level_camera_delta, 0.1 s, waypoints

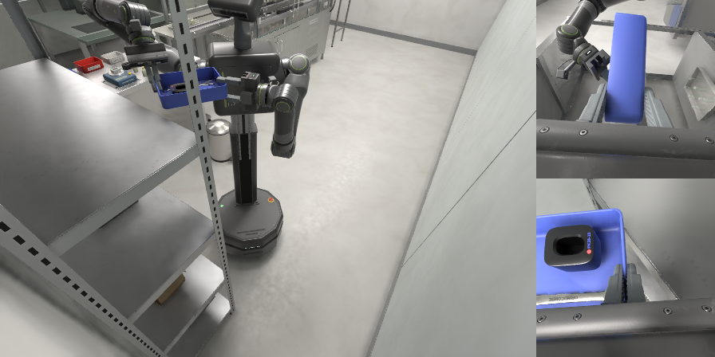R -328 385 761, 27 77 -58, -91 0 -42, 4. L -135 396 790, -97 0 26, 0 100 0, 45. Camera 1810, 2 71 70, 100 -3 0

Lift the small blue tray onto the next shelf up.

R483501466500500500496 L482502467500500499490
